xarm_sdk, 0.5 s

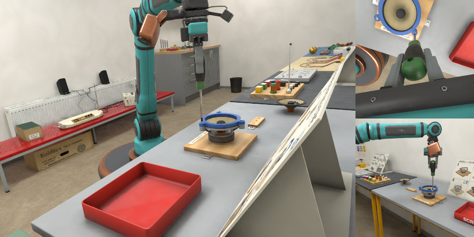R 776 -169 256, 0 0 -100, 83 -56 0, 32. Camera 1368 -647 346, -80 53 -30, 57 82 -8
arm.set_servo_cartesian([776.3, -168.6, 255.8, 179.8, -0.1, 55.9])
arm.set_gripper_position(250)

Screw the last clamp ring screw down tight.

arm.set_servo_cartesian([775.8, -169.4, 262.4, 180.2, -0.1, 101.0])
arm.set_gripper_position(173)
